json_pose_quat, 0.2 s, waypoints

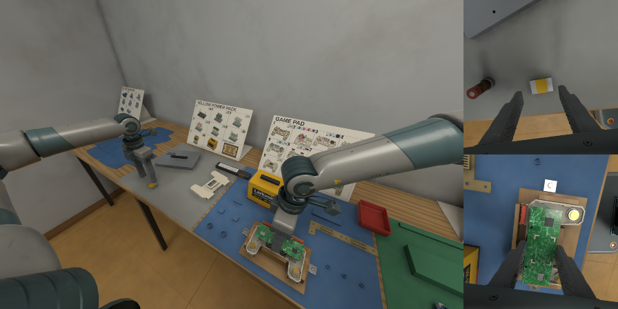R 423 -8 60, 0 0 -100, -99 16 0, 50. L 482 589 60, 0 0 -100, -12 -99 0, 62. Base. Camera 137 36 544, 77 31 -56, 38 -93 0
{"right": {"position": [0.423, -0.008, 0.060], "rotation": [0.001, 0.648, -0.762, 0.001], "gripper": 0.050}, "left": {"position": [0.482, 0.589, 0.060], "rotation": [0.000, 0.998, -0.059, -0.002], "gripper": 0.062}, "base": [0.000, 0.000, 0.000]}

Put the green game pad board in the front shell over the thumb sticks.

{"right": {"position": [0.424, -0.007, 0.055], "rotation": [0.000, 0.648, -0.762, 0.000], "gripper": 0.048}}
